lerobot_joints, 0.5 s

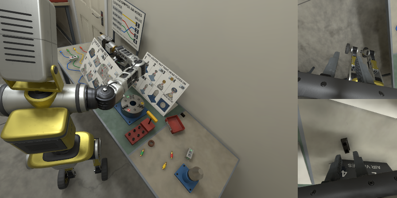R joints 91 44 -105 67 -93 72 63, 574 -352 51, 14 -11 -98, 63 78 0, 27. L joints 124 60 -91 109 117 -111 -127, 359 269 317, 0 0 -100, -1 -100 0, 37. Torso joints 428. Base. Camera -353 -231 820, 59 -30 -75, -21 -95 21
{"right_j1.pos": 90.5, "right_j2.pos": 44.1, "right_j3.pos": -104.5, "right_j4.pos": 66.6, "right_j5.pos": -93.1, "right_j6.pos": 72.3, "right_j7.pos": 63.4, "right_grip.pos": 25, "left_j1.pos": 124.4, "left_j2.pos": 60.3, "left_j3.pos": -91.3, "left_j4.pos": 108.9, "left_j5.pos": 116.5, "left_j6.pos": -110.9, "left_j7.pos": -127.0, "left_grip.pos": 34, "t1.pos": 427.8, "forward.pos": 0.0, "left.pos": 0.0, "turn_left.pos": 0.0}

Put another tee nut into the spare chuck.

{"right_j1.pos": 88.7, "right_j2.pos": 43.7, "right_j3.pos": -104.7, "right_j4.pos": 65.7, "right_j5.pos": -93.6, "right_j6.pos": 70.5, "right_j7.pos": 63.3, "right_grip.pos": 25, "left_j1.pos": 124.4, "left_j2.pos": 60.3, "left_j3.pos": -91.3, "left_j4.pos": 108.9, "left_j5.pos": 116.5, "left_j6.pos": -110.9, "left_j7.pos": -127.0, "left_grip.pos": 34, "t1.pos": 427.8, "forward.pos": 0.0, "left.pos": 0.0, "turn_left.pos": 0.0}
